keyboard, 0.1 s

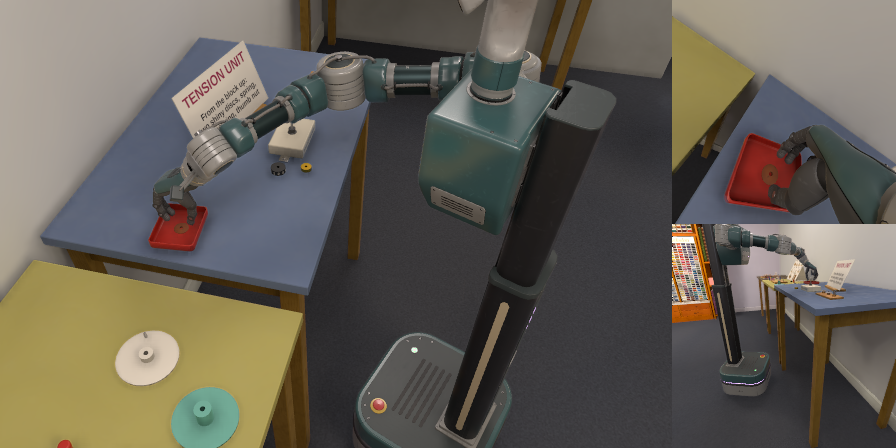R -323 876 862, 1 100 0, -93 1 37, 38, tips 15 20 124, 24 73 126, 6 73 125, -10 42 61, -22 41 55. Base. Camera 1798, 1 72 69, 100 -1 0

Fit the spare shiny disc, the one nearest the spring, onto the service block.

> d7 r13 w15 ring 0 0 2
